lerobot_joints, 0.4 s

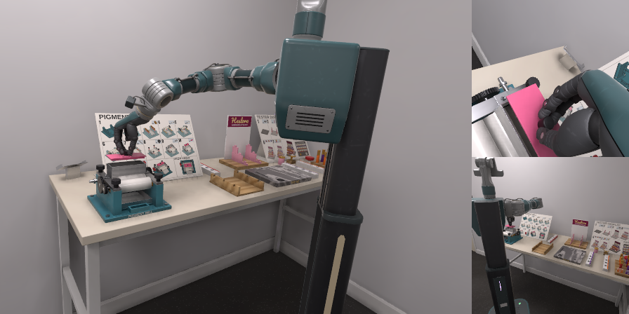R joints 88 40 -102 109 47 -77 90, 569 -100 978, -1 -1 -100, 97 -23 0, 8, tips 15 34 124, 24 57 125, 7 58 125, -10 43 56, -22 42 51. Torso joints 755. Base. Camera 128 768 1213, 9 -97 -24, -99 -12 9
{"j1.pos": 88.2, "j2.pos": 40.5, "j3.pos": -101.7, "j4.pos": 108.8, "j5.pos": 46.5, "j6.pos": -76.5, "j7.pos": 90.5, "grip.pos": 8, "thumb_x.pos": 15.5, "thumb_y.pos": 34.4, "thumb_z.pos": 124.4, "index_x.pos": 23.7, "index_y.pos": 57.3, "index_z.pos": 125.3, "middle_x.pos": 6.6, "middle_y.pos": 57.5, "middle_z.pos": 125.4, "ring_x.pos": -9.8, "ring_y.pos": 43.1, "ring_z.pos": 55.9, "little_x.pos": -21.6, "little_y.pos": 41.6, "little_z.pos": 51.1, "t1.pos": 754.5, "forward.pos": 0.0, "left.pos": 0.0, "turn_left.pos": 0.0}

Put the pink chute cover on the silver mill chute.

{"j1.pos": 87.7, "j2.pos": 40.4, "j3.pos": -102.0, "j4.pos": 108.7, "j5.pos": 45.6, "j6.pos": -76.0, "j7.pos": 90.4, "grip.pos": 0, "thumb_x.pos": 17.1, "thumb_y.pos": 54.9, "thumb_z.pos": 116.5, "index_x.pos": 22.2, "index_y.pos": 47.7, "index_z.pos": 121.7, "middle_x.pos": 5.4, "middle_y.pos": 47.3, "middle_z.pos": 120.6, "ring_x.pos": -9.9, "ring_y.pos": 43.3, "ring_z.pos": 55.7, "little_x.pos": -21.2, "little_y.pos": 41.6, "little_z.pos": 51.1, "t1.pos": 754.5, "forward.pos": 0.0, "left.pos": 0.0, "turn_left.pos": 0.0}
